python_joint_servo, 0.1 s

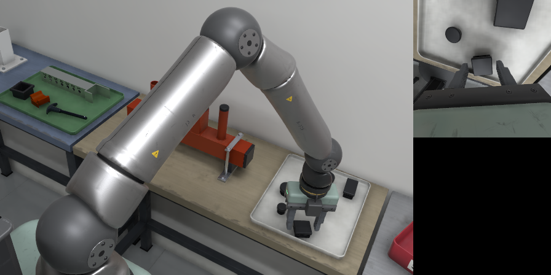R joints 10 51 -22 100 31 34 -80, 513 -233 35, 0 0 -100, 49 -87 0, 56. Torso joints 539. Base. Camera -268 -363 882, 69 36 -63, 50 -86 6
arm.servo_j([0.177, 0.897, -0.376, 1.754, 0.541, 0.593, -1.393])
arm.gripper.move(0.056)
torso.move(0.539)
base.move(0.000, 0.000, 0.000)

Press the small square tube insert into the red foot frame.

arm.servo_j([0.179, 0.897, -0.375, 1.754, 0.542, 0.591, -1.394])
